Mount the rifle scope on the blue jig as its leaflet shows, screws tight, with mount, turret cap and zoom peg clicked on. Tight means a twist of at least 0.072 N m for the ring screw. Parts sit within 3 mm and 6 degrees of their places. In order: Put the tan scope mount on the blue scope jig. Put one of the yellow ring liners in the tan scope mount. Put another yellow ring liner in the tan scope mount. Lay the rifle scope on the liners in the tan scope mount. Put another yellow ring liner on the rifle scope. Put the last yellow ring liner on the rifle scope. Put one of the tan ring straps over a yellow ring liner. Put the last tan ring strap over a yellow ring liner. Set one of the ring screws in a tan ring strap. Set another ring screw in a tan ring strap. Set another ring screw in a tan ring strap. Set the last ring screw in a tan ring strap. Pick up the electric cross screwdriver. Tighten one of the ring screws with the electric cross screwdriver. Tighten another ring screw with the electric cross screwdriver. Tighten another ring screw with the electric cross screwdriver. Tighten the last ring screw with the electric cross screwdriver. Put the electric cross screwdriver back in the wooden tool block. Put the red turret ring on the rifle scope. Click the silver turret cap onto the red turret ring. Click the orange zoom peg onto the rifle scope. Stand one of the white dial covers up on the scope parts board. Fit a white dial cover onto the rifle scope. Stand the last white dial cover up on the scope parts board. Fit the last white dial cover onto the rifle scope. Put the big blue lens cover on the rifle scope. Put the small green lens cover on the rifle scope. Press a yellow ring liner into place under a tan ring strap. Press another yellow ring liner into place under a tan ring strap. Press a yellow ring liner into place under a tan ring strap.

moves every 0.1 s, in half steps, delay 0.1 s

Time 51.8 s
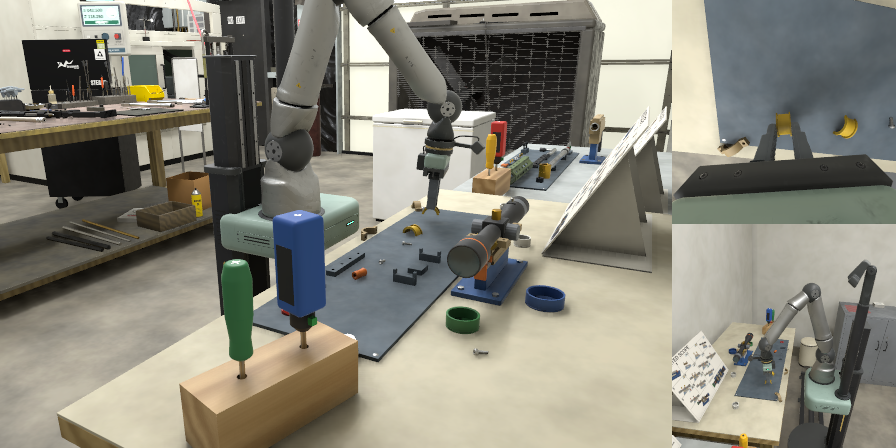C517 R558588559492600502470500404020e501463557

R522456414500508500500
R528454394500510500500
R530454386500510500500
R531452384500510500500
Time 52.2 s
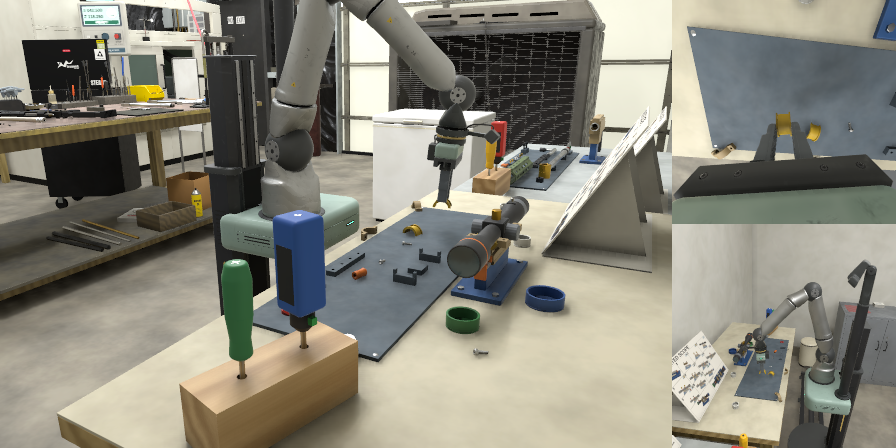C517 R563578541492600503465500406020e499462554

R529452382500510500500
R529452382498510500500
R531454382498510500500
R533460382498510500500
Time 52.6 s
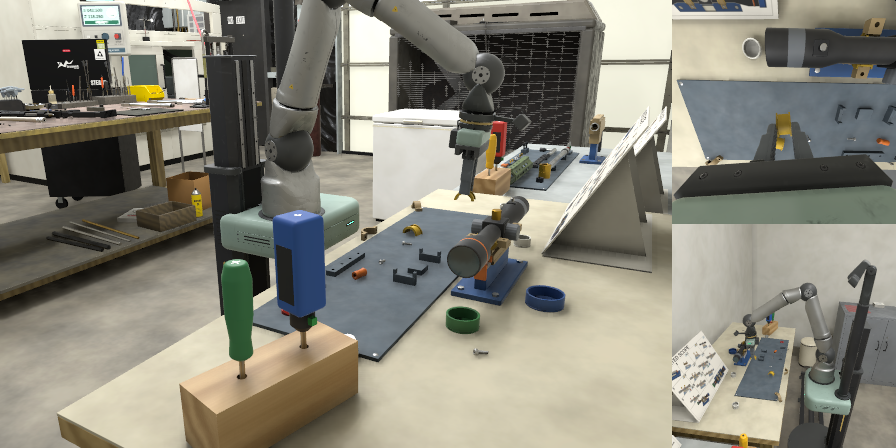C517 R569567515492600504458500409020e501465545

R531472384500510500500
R528492396500510500500
R522514416498508500500
R513524449498504500500
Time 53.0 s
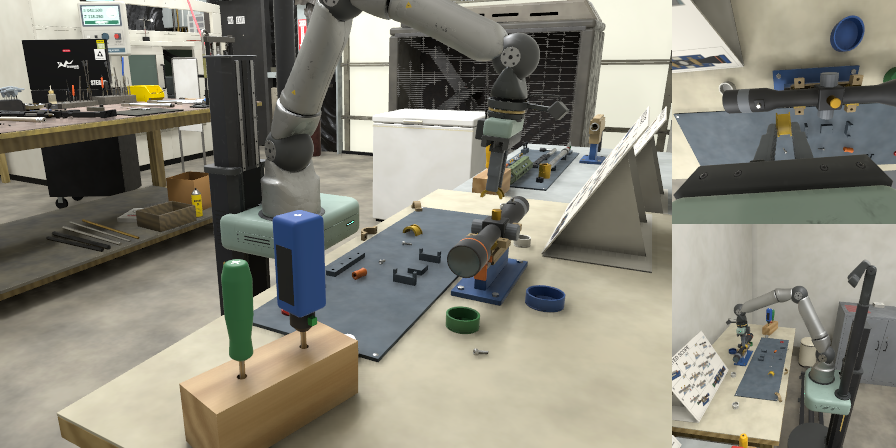C517 R575561490492600505451500413020e508472533

R506524476
R503514492
hold
R500500500
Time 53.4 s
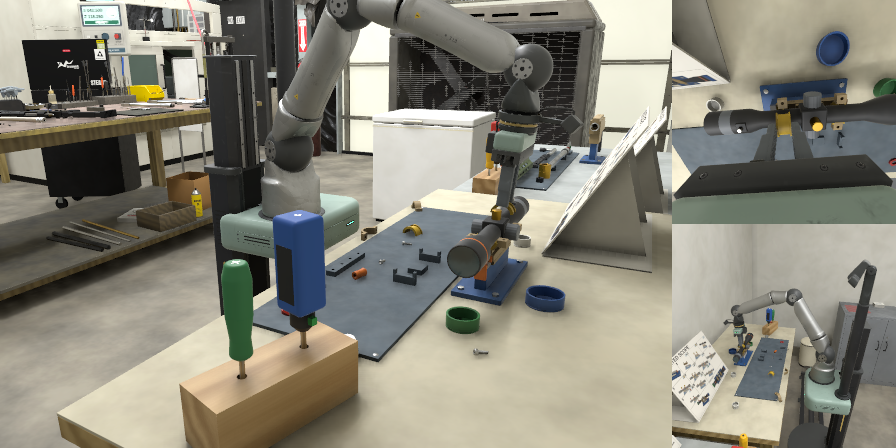C517 R577566483492600504450500414020e511476528

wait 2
R500502500
R500506500502502500500
R500508502
R500510500
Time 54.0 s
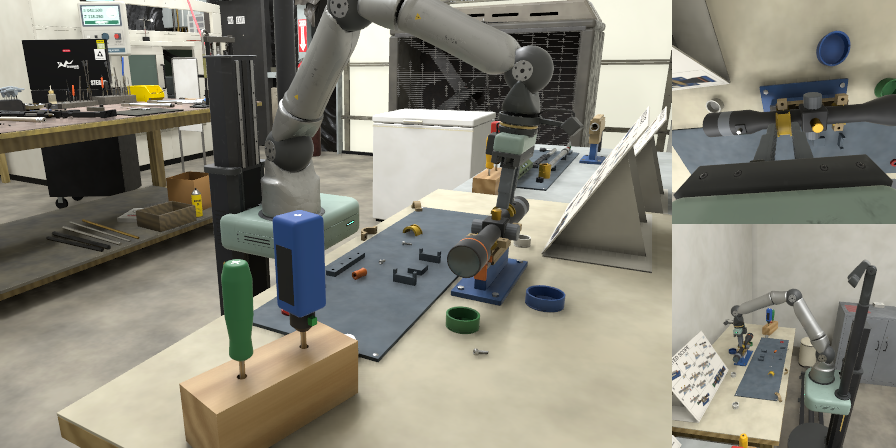C517 R577566483492600505449500414020e511477528

R500512500
R500516500
R500514502
R500508500
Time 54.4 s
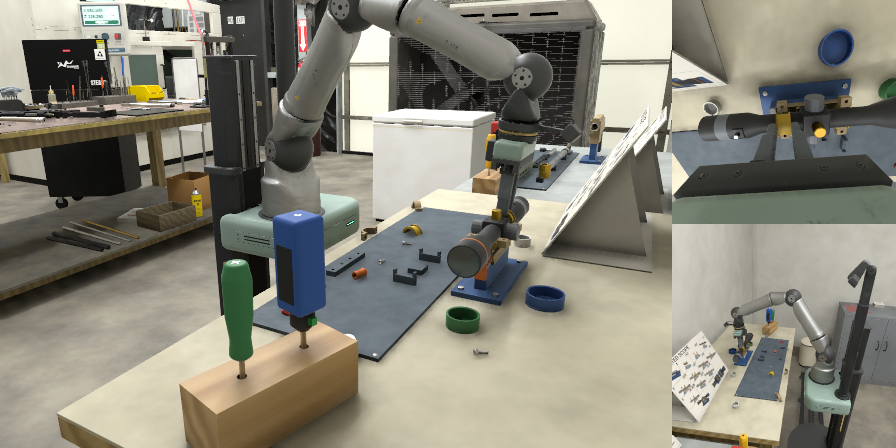C517 R577569483492600505449500414020e512477527

R500504500
hold
hold
R500502500500500500510
R500502500500500500507
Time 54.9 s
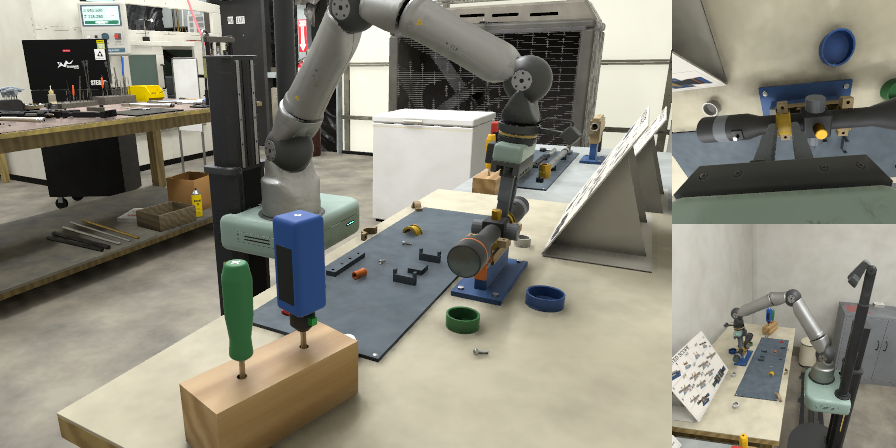C517 R577570483492600505449500414021e512478527

hold
hold
R500490500
R502476498
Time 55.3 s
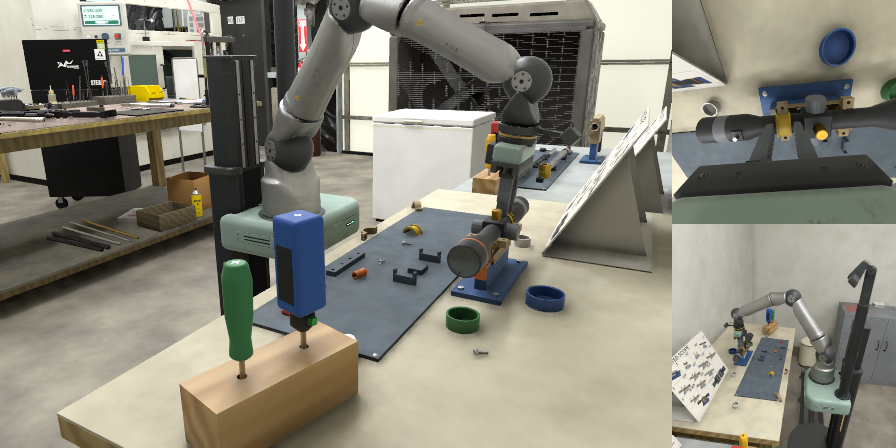C517 R577570483492600505449501414027e512478527

R500470500
R498474504
R490480517500502500500
R479486536502506500500e474478520
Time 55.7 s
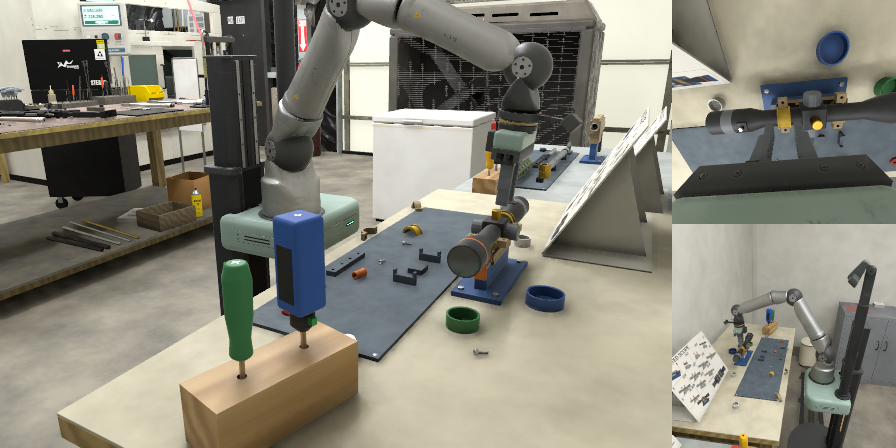C517 R577564483493600505449500414027e511476528

R464500559502508502500
R451518576502510504500
R446530589504512504504
R441534593504514504500
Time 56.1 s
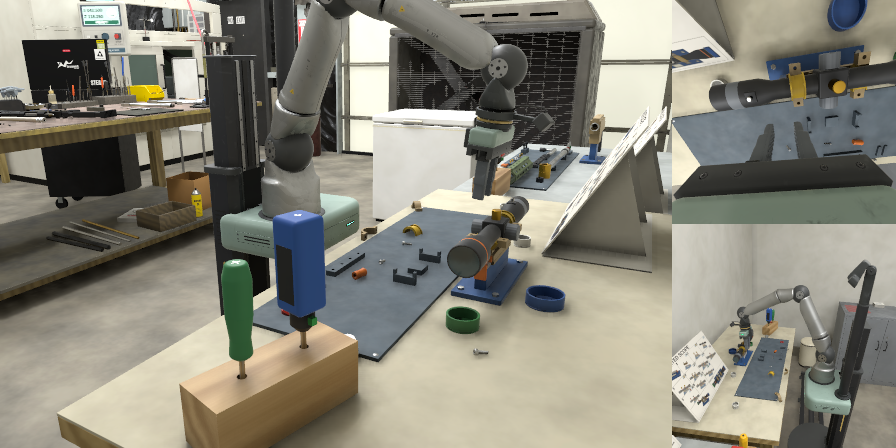C517 R568566498491599507443500418027e505470535

R441536595504514504500
R441536595504514504500
R444534589504514504500
R448532584504512504500
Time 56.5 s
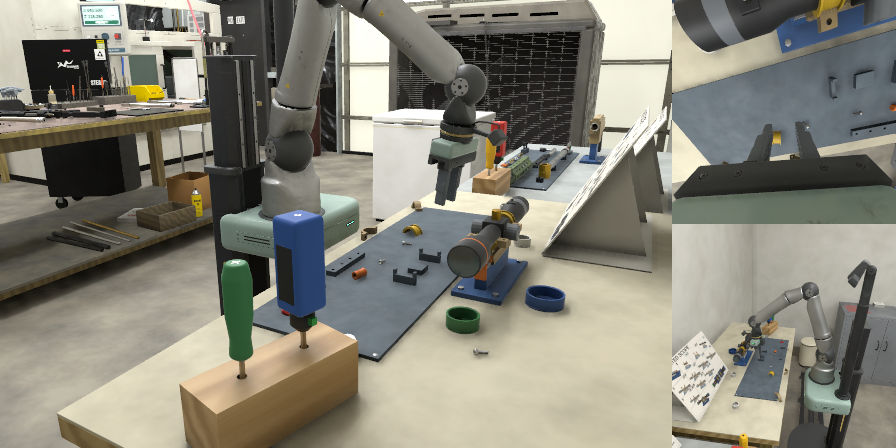C517 R556574519489599510434501425031e498464546

R458526568504510504500
R470518547502506502500
R484510527
hold
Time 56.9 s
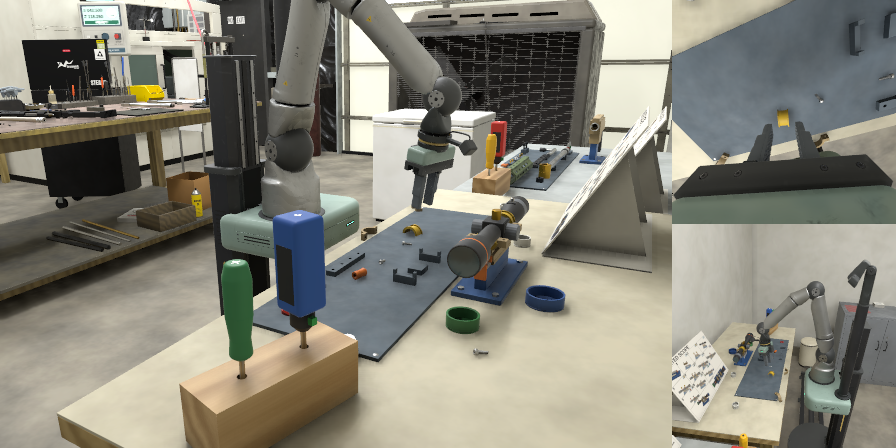C517 R547579532488599512430500429031e494461553

hold
R500500500
R500500500500502500500
hold
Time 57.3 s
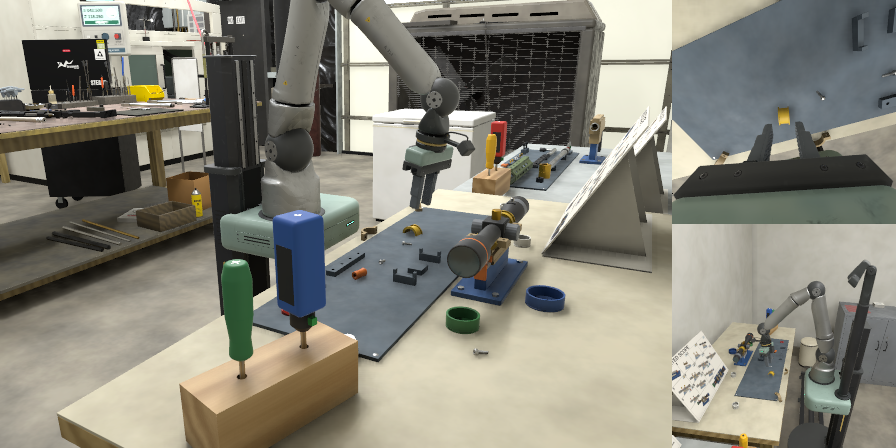C517 R547579532488599512430500429031e493461554

R500500500
R498506502
R495514506
R493526509
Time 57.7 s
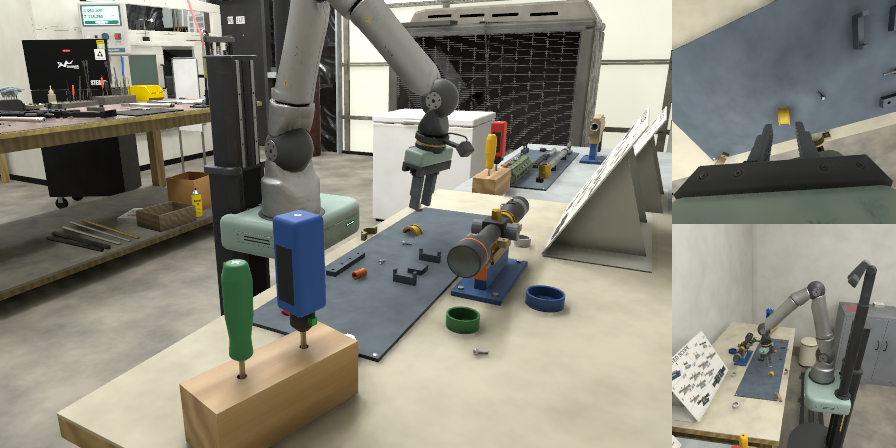C517 R547580533488599512429500429031e493461554

R491540511
R489546509
R491542507
R495530506
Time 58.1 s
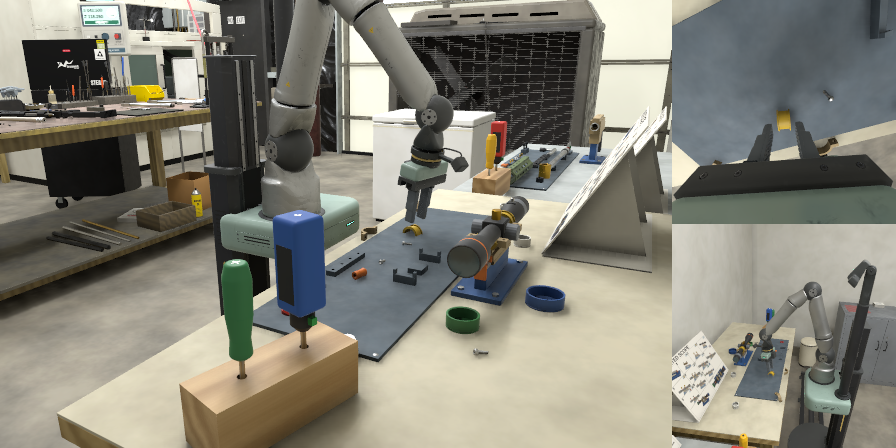C517 R545589535488599512429500429031e496462551

R498518504
R498508502
R500504500
hold
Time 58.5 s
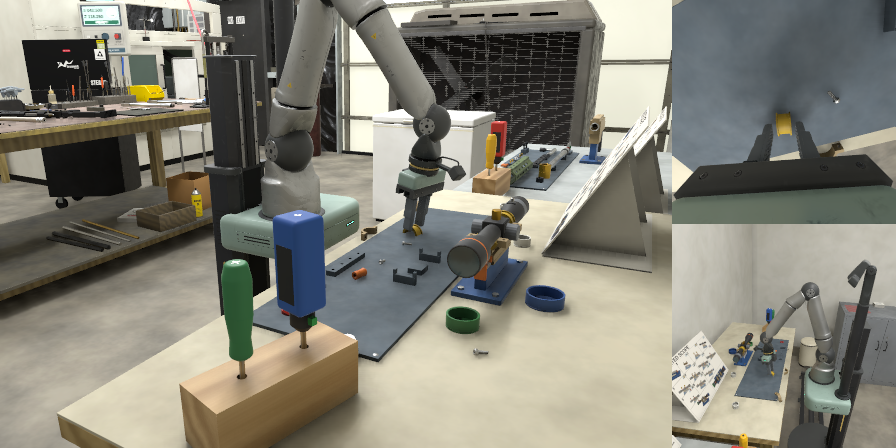C517 R544592536488599512429500429031e499464549

hold
hold
R500500500500500500468
hold
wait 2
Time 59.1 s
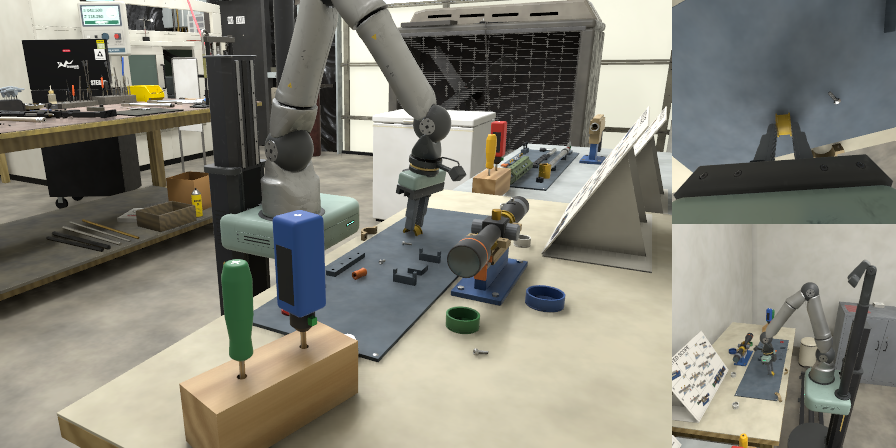C517 R544592535488599512429500429020e499464549

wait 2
R500482500
R500466498
R503466488500498500500
R509472473
